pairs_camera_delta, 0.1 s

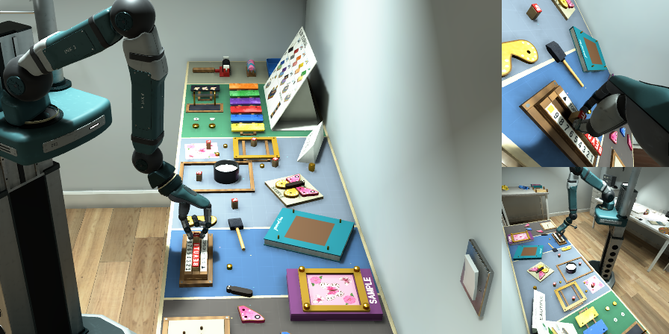R -140 173 1651, 2 98 21, 99 -4 9, 5, tips 15 32 125, 15 61 125, 6 44 72. Base. Camera 1017, 1 -87 -48

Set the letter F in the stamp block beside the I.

position x=+0 y=+6 z=+2 rotation rx=-0.1 ry=+0.6 rz=-0.2 grip=-3 thumb thumb_x=+0 thumb_y=+2 thumb_z=-1 index index_x=+0 index_y=-2 index_z=+0 middle middle_x=+0 middle_y=+0 middle_z=+0 | base forward=+0 left=+0 turn_left=+0.0
